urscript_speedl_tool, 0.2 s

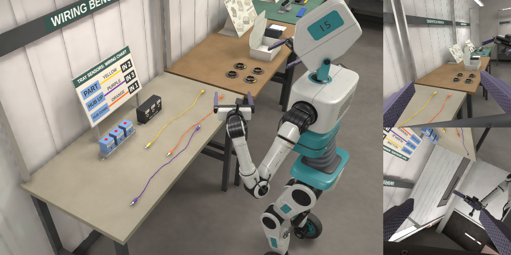R 448 874 1674, -79 7 -61, 59 34 -73, 128. L 178 867 1313, 5 7 100, 100 -4 -4, 128. Base. Camera 2106, 0 62 78, 100 0 0

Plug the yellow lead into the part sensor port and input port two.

speedl(in_tool([0.000, -0.001, 0.003, 0.00, 0.00, 0.00]), a=5) # right
rq_move(0) # right
speedl(in_tool([0.000, 0.000, 0.000, 0.00, 0.00, 0.00]), a=5) # left
rq_move(0) # left
set_base([0.159, 0.005, 0.26])
